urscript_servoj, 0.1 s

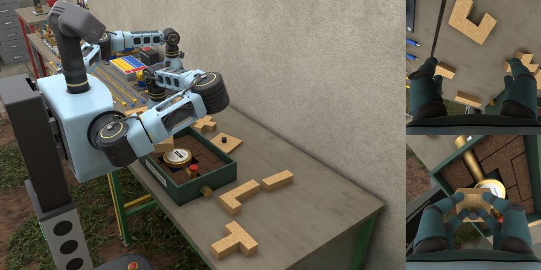R joints 108 12 -97 113 -75 81 -52, 319 35 963, 0 -1 -100, 87 -50 1, 30, tips 19 -23 131, 19 23 131, -19 16 134, -19 -17 134. L joints 107 49 -113 66 -76 86 -49, 567 385 959, 0 0 -100, 46 -89 0, 112, tips 19 69 129, 19 -69 129, -19 -69 130, -19 69 129. Torso joints 658. Base. Camera -166 -1022 1660, 45 72 -53, 84 -55 -3
servoj([1.8804, 0.2097, -1.6894, 1.9692, -1.3140, 1.4198, -0.9000]) # right
rq_move(187) # right
set_thumb([0.019, -0.023, 0.131]) # right
set_index([0.019, 0.023, 0.131]) # right
set_middle([-0.019, 0.016, 0.134]) # right
set_ring([-0.019, -0.017, 0.134]) # right
servoj([1.8752, 0.8626, -1.9696, 1.1444, -1.3271, 1.5067, -0.8600]) # left
rq_move(0) # left
set_thumb([0.019, 0.069, 0.129]) # left
set_index([0.019, -0.069, 0.129]) # left
set_middle([-0.019, -0.069, 0.130]) # left
set_ring([-0.019, 0.069, 0.129]) # left
set_torso([0.658])
set_base([0.000, 0.000, 0.0000])

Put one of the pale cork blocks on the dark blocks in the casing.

servoj([1.8321, 0.0037, -1.6442, 1.8380, -1.3426, 1.4279, -1.2651]) # right
rq_move(186) # right
set_middle([-0.019, 0.003, 0.130]) # right
set_ring([-0.019, -0.004, 0.130]) # right
servoj([1.8760, 0.8617, -1.9692, 1.1446, -1.3265, 1.5079, -0.8588]) # left
set_index([0.019, -0.070, 0.129]) # left
set_middle([-0.019, -0.069, 0.129]) # left
set_ring([-0.019, 0.070, 0.129]) # left
set_base([0.000, 0.000, 0.0001])
